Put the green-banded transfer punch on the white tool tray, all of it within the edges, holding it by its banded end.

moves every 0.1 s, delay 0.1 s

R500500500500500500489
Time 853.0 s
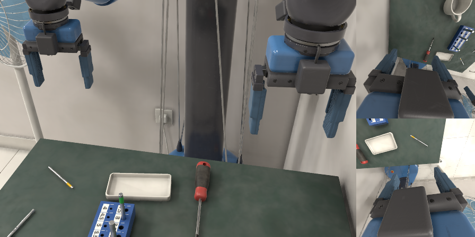C537 R442601419500600500400500508094e467567491 L541583357500600500400500508094e561544432

R506502494498501501500
R515506485495503502478
R523510476492504503500
R530513468489506504486
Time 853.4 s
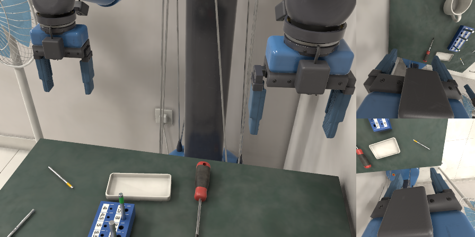C537 R446603414498600495401498511072e467567491 L540583357500600500400500508094e561544432

R533514464486507504500
R533515463485507504490
R531515465484508505500
R529514467484508505489
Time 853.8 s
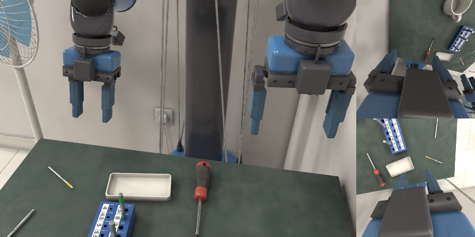C537 R460610398489596476403494522051e469568491 L541583357500600500400500508094e561544432

R526514469484508505500
R523513471484508505489
R520512475484507505500
R517511478484508505500
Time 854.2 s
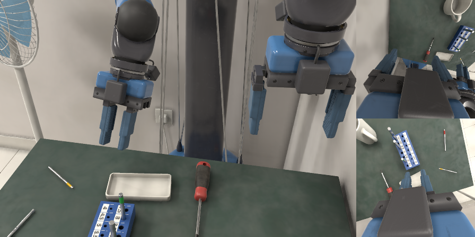C537 R472617384476585454407493537028e472567489 L541583357500600500400500508094e561544432

R513510481484508505500
R510509483484508505500
R507509486484508506500
R504508489484508506500
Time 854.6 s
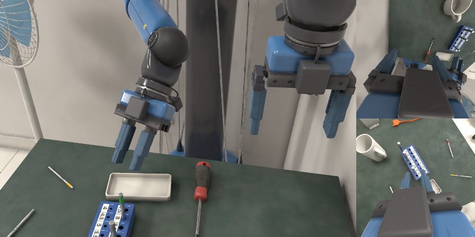C537 R477621377464572441413496548028e474567487 L541583357500600500400500508094e561544432

R502507493487506504500
R500505496490504503500
R500502498494503502500
hold
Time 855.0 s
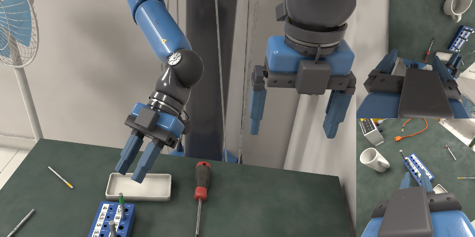C537 R477624374454558433417499556028e476566485 L541583357500600500400500508094e561544432

R499500500499500500500
R499500501
hold
R498506497
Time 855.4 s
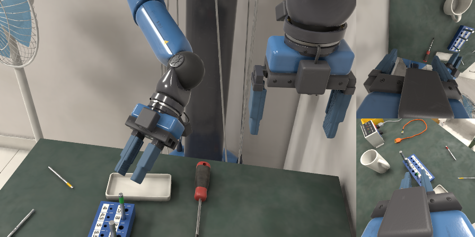C537 R477624374454557432418500557028e476566485 L541583357500600500400500508094e561544432

R494518491
R493523489
R495520492500500500489
R497514495
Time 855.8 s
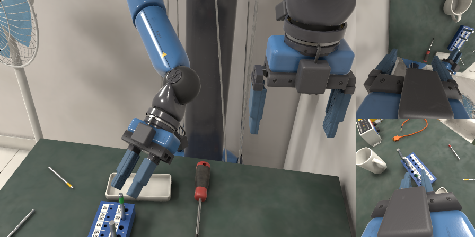C537 R475631370454557432418500557028e477565480 L541583357500600500400500508094e561544432

R498509497 L500499501
R499505499
hold
hold
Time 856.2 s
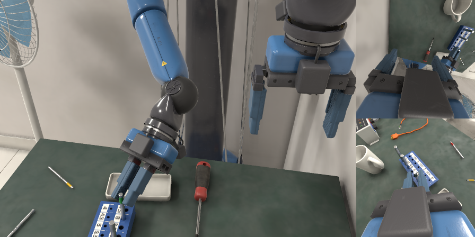C537 R474635369453557432418500557017e478564476 L541583357500600500400500508094e561544432

R500500501501500500483
hold
R500500500500500500500
hold
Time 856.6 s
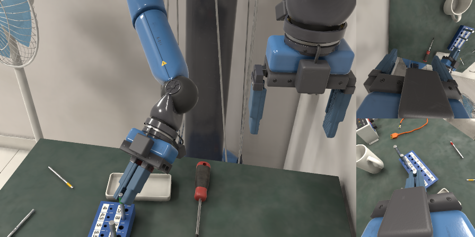C537 R474635369453557433418500557007e478564476 L541583357500600500400500508094e561544432

R500499500
R500496500
R500491500
R500485500
R500481500
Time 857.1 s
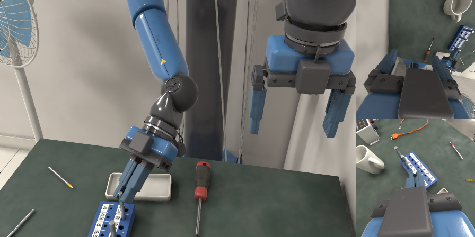C537 R474632369454558433418500557007e478565478 L541583357500600500400500508094e561544432

R500479500
R500480500
R500488500
hold
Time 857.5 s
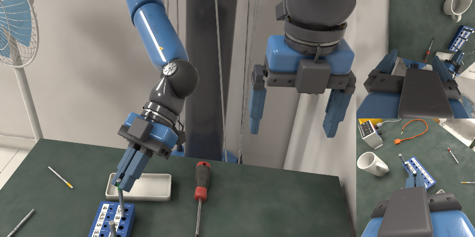C537 R474625369454558433418500557007e477566480 L541583357500600500400500508094e561544432

hold
hold
R501499502502502496500
R501498504504504492500
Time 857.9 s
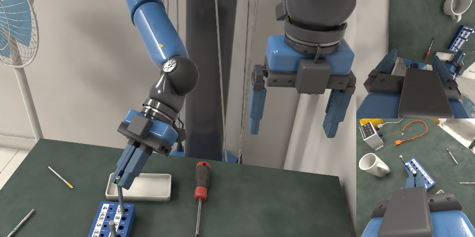C537 R474624369454557433418500557007e477566481 L541583357500600500400500508094e561544432

R500498506506507488500
R499500508507508486500
R499500508507508486500
R500502510508509485500
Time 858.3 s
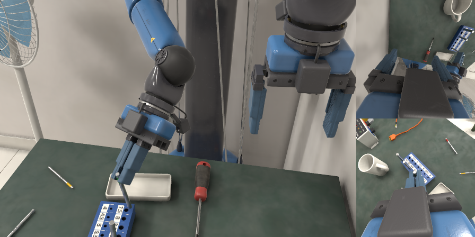C537 R474624372460572443425510566007e476566480 L541583357500600500400500508094e561544432

R500503511508509485500
R499503511508508485500
R499504512508508485500
R499505513508509485500
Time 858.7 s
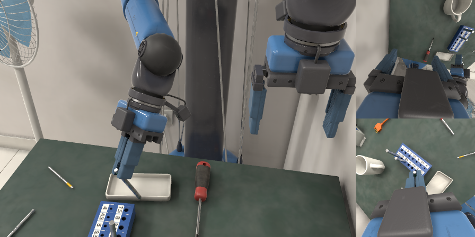C537 R474625376470585456436516575007e475566480 L541583357500600500400500508094e561544432

R499506513507509485500
R499506513507508485500
R499508513508508485500
R498508513508509485500
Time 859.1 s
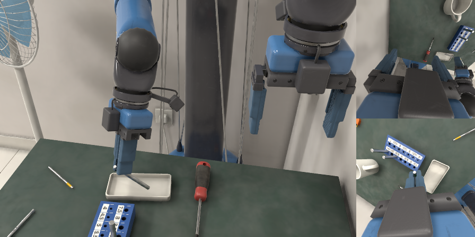C537 R474627382486594469451521585007e472566479 L541583357500600500400500508094e561544432

R498509513508509485500
R499509513508508485500
R499509512508508485500
R499510512507508485500
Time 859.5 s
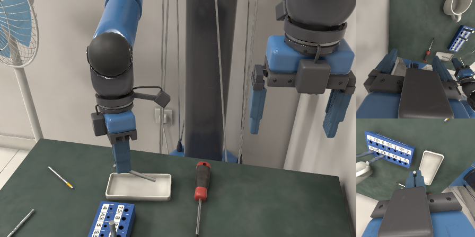C537 R473632387505598482467519593007e470565478 L541583357500600500400500508094e561544432

R499511512507508485500
R499512511508508485500
R499512509508509485500
R499511508508509486500
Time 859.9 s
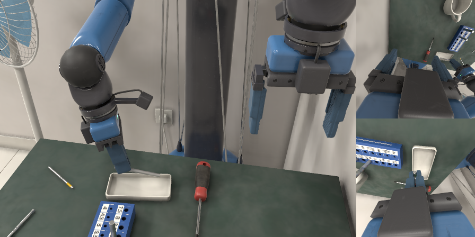C537 R473637393527596491484514598007e467565476 L541583357500600500400500508094e561544432

R499511507508508486500
R499511506507508486500
R499509504505507488500
R499507502504505492500
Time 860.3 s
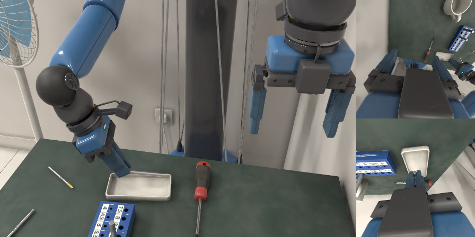C537 R472643396549587497500503600007e462562469 L541583357500600500400500508094e561544432

R499503502502502496500
R500500501
hold
hold
